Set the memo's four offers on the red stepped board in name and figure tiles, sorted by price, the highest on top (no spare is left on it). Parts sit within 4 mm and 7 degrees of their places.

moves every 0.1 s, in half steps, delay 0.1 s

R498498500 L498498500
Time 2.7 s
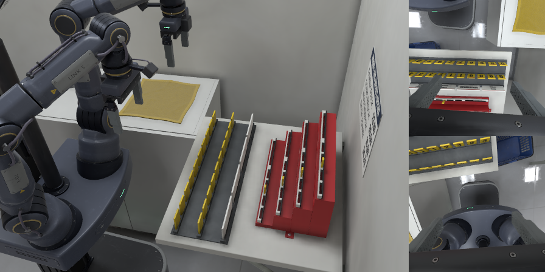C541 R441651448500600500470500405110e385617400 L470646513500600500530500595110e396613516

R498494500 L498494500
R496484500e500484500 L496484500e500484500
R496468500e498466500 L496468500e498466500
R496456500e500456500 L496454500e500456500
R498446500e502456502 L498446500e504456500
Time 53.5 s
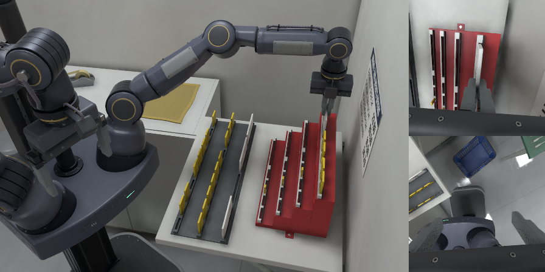C541 R435623374500600500436500423110e362591386 L578686486500600500597500476004e502630506

L496496498
hold
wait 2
L496502501
L498508502
L498512500
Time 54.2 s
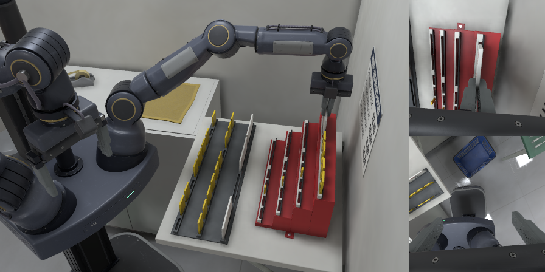C541 R435623374500600500436500423110e362591386 L577686485500600500597500476004e501630506

L498516500
L496518500
L496516500
L496508500
L496502500
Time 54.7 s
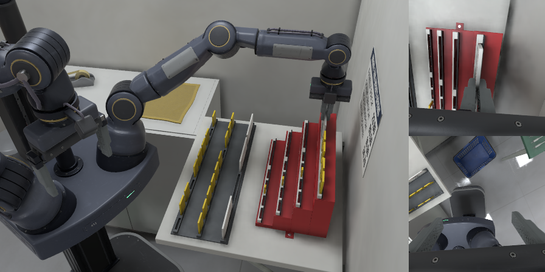C541 R435623374500600500436500423110e362591386 L578690486500600500597500476004e502631506

hold
hold
L496498500500500500530
hold
hold
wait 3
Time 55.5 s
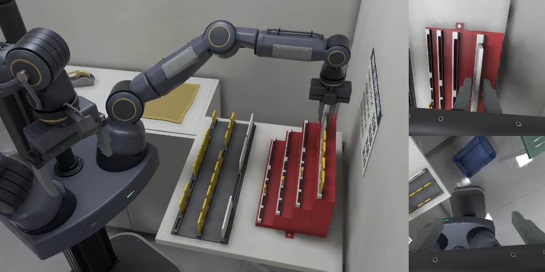C541 R435623374500600500436500423110e362591386 L577691485500600500597500475023e502631507

hold
hold
L498484500
L498458500
L485436508
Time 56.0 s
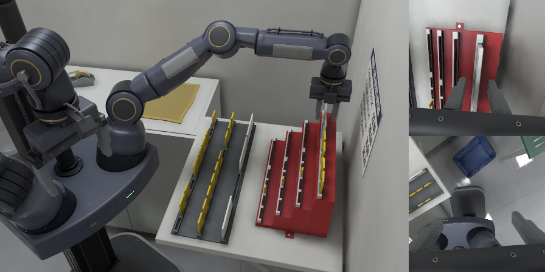C541 R435623374500600500436500423110e362591386 L578689485500600500597500475034e502631506

L465430522
L443442539
L421468555
L412496562e421436567
L410518563
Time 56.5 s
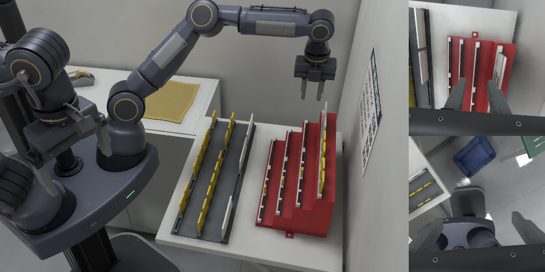C541 R435623374500600500436500423110e362591386 L565676495500600500597500475034e491618514

L412532564
L414542562
L416548560
L420552559
L423554557
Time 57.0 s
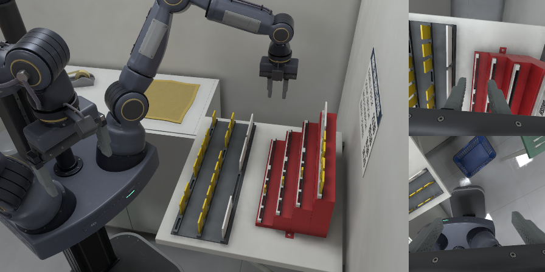C541 R435623374500600500436500423110e362590386 L542687512500600500597500475034e470604524

L423558557
L423560555
L423560555
L425560553
L425562553
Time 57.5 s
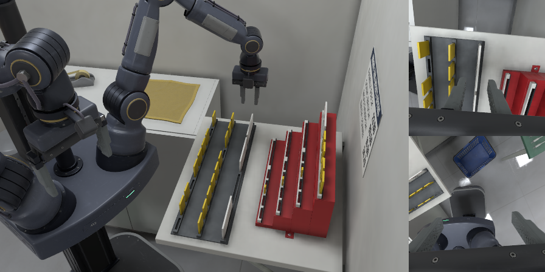C541 R435623374500600500436500423110e362590386 L522703527500600500597500476034e459599524

L434560546
L449554534
L469544520
L487534506
L496522501
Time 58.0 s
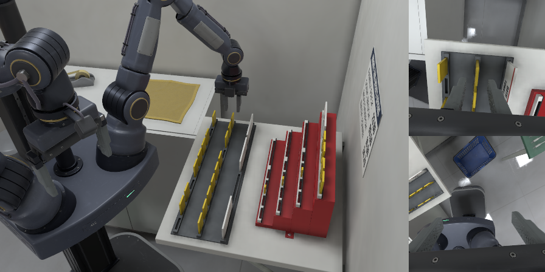C541 R435623374500600500436500423110e362590386 L510718536500600500597500475034e459600527

L498508500
hold
hold
L498518498e508512517
L500536498e519524525
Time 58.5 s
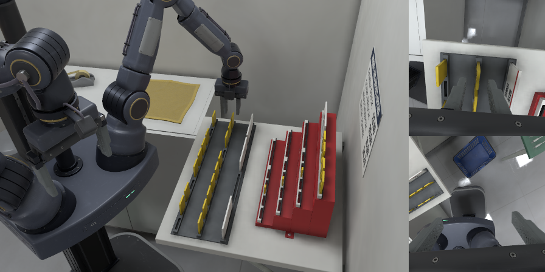C541 R435623374500600500436500423110e362590386 L510720536500600500597500475034e460601528

L500542500
L500536500
L498522500
hold
hold
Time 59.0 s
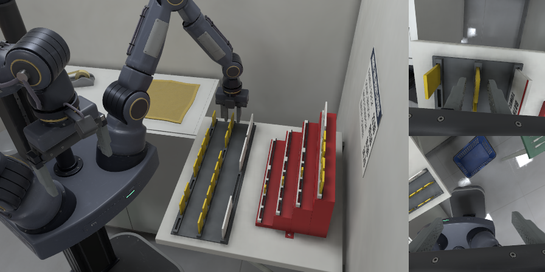C541 R435623374500600500436500423110e362590386 L510729536500600500597500476034e465606533

hold
L498498500500500500466
hold
hold
hold
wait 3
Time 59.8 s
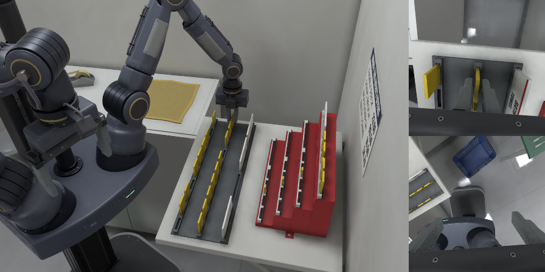C541 R435623374500600500436500423110e362590386 L510729536500600500597500476007e465606533

hold
L496486501
L496466500
L509452491
L527450473
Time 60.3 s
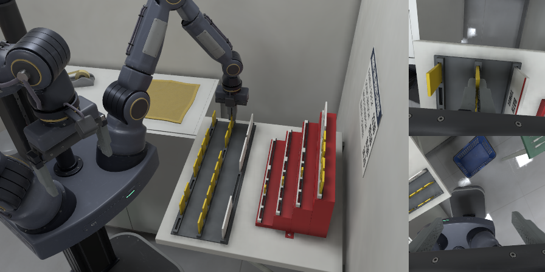C541 R435623374500600500436500423110e362590386 L510726536500600500597500475004e463604532

L542446453
L544442437
L541438428
L536438422
L532440419
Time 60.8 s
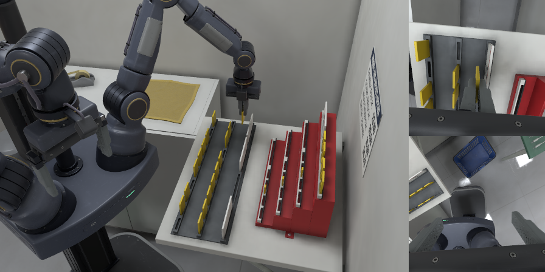C541 R435623374500600500436500423110e362590386 L520712523500600500597500476004e462600526

L530440419
L528442417
L527444415
L525446412
L523448414
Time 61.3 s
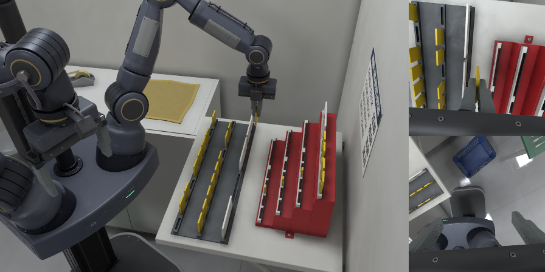C541 R435623374500600500436500423110e362590386 L529696500500600500597500475004e463599521

L523450410
L523454410e539518491
L524456404
L522460406
L520464404
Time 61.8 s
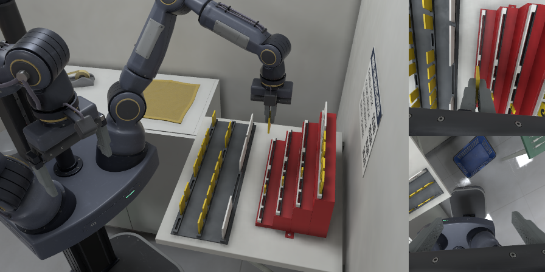C541 R435623374500600500436500423110e362590386 L536683476500600500597500476004e473603517

L522470400
L525478398
L524488400
L524500402
L524516404
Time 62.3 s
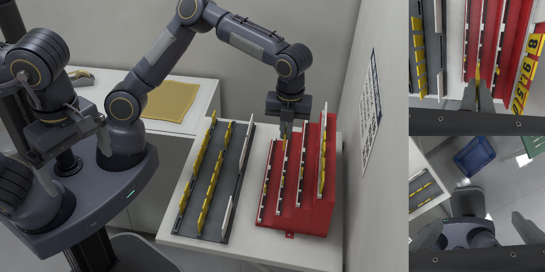C541 R435623374500600500436500423110e362590386 L542676449500600500597501475004e487610504

L523536410
L521558424
L517568444
L508566469e525540479
L503554488
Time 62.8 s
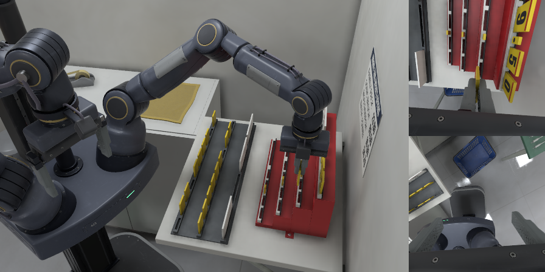C541 R435623374500600500436500423110e362590386 L548688427499600501597501475004e498622487

L500540498
L498522502
hold
hold
hold
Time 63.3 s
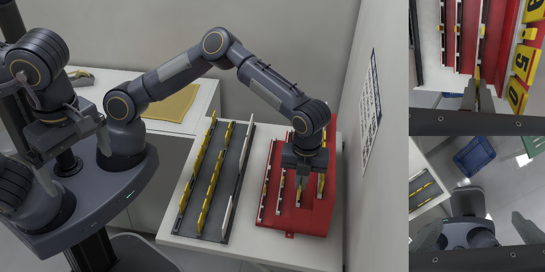C541 R435623374500600500436500423110e362591386 L549698426500600500597500475004e501626486

hold
hold
L500498502
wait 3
L498502500
L500508500
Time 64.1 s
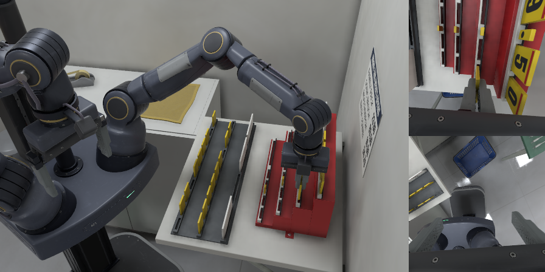C541 R435623374500600500436500423110e362591386 L549698426500600500597500476004e501626486

L500514500
L498516500
L498518502
L498518502
L498510502
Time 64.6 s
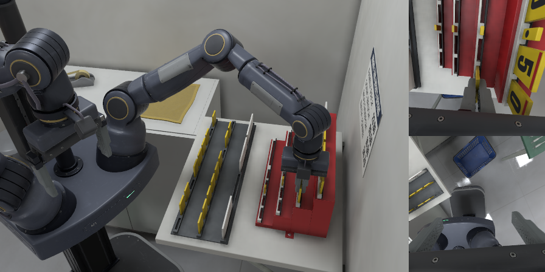C541 R435623374500600500436500423110e362591386 L550701426500600500597500475004e501628486

hold
hold
hold
L498500500500500500530
hold
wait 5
